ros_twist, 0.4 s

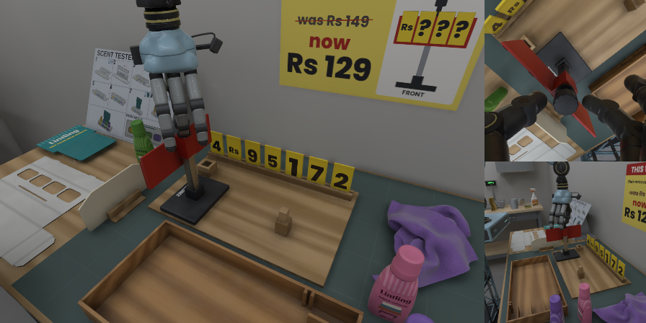R 562 -33 1085, -2 -2 -100, -51 -86 3, 45, tips 0 -36 175, 30 84 179, 0 33 178, -30 86 179. Camera 262 -505 1349, 58 58 -57, 68 -73 -5

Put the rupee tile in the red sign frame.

twist: {linear: {x: 0.000, y: 0.000, z: 0.034}, angular: {x: 0.00, y: 0.00, z: 0.00}}
gripper: {position: 0.045}
thumb: {thumb_x: 0.000, thumb_y: 0.000, thumb_z: 0.000}
index: {index_x: 0.000, index_y: -0.022, index_z: 0.000}
middle: {middle_x: 0.000, middle_y: 0.000, middle_z: 0.000}
ring: {ring_x: 0.000, ring_y: -0.026, ring_z: 0.000}
